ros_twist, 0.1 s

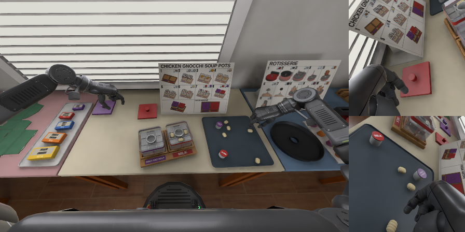R 422 -439 62, 0 0 -100, 8 100 0, 19, tips 15 23 124, 16 71 125, 6 43 74, -10 40 66, -21 39 59. L 489 289 162, 1 0 -100, -50 87 -1, 33, tips 15 -13 124, 15 -80 125, 6 -43 74, -10 -41 66, -21 -39 60. Base. Head -1 50. Camera 84 -1 587, 62 -1 -79, -1 -100 0

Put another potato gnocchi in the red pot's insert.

right_twist: {linear: {x: 0.007, y: 0.018, z: -0.140}, angular: {x: 0.00, y: 0.00, z: 0.00}}
right_gripper: {position: 0.019}
right_thumb: {thumb_x: 0.000, thumb_y: 0.000, thumb_z: 0.000}
right_index: {index_x: 0.000, index_y: 0.000, index_z: 0.000}
right_middle: {middle_x: 0.000, middle_y: 0.000, middle_z: 0.000}
right_ring: {ring_x: 0.000, ring_y: 0.000, ring_z: 0.000}
right_little: {little_x: 0.000, little_y: 0.000, little_z: 0.000}
left_twist: {linear: {x: 0.000, y: 0.000, z: 0.000}, angular: {x: 0.00, y: 0.00, z: 0.00}}
left_gripper: {position: 0.034}
left_thumb: {thumb_x: 0.000, thumb_y: 0.000, thumb_z: 0.000}
left_index: {index_x: 0.000, index_y: 0.000, index_z: 0.000}
left_middle: {middle_x: 0.000, middle_y: 0.000, middle_z: 0.000}
left_ring: {ring_x: 0.000, ring_y: 0.000, ring_z: 0.000}
left_little: {little_x: 0.000, little_y: 0.000, little_z: 0.000}
cmd_vel: {linear: {x: 0.000, y: 0.000}, angular: {z: 0.00}}
head: {pan: 0.00, tilt: 0.00}
